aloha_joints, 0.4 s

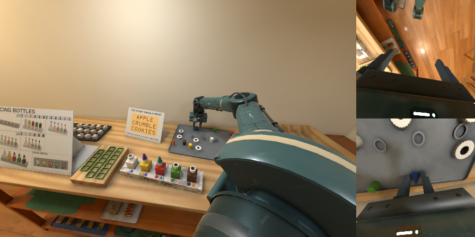R joints 89 70 -114 52 -78 65 -144, 442 -653 27, 6 -9 -99, 83 56 0, 28. L joints 114 48 -85 126 -63 98 -99, 316 156 280, 0 0 -100, 0 100 0, 110. Torso joints 387. Base. Head -48 31. Camera 90 -67 518, 57 -63 -52, -74 -67 0
[1.994, 0.834, -1.485, 2.201, -1.102, 1.716, -1.726, 1.00, 1.546, 1.224, -1.989, 0.902, -1.359, 1.138, -2.509, 0.26, 0.387, 0.000, 0.000, 0.000, -0.836, 0.550]

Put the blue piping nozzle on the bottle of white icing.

[1.994, 0.834, -1.485, 2.201, -1.102, 1.716, -1.726, 1.00, 1.545, 1.225, -1.989, 0.902, -1.359, 1.137, -2.509, 0.00, 0.387, 0.000, 0.000, 0.000, -0.836, 0.550]
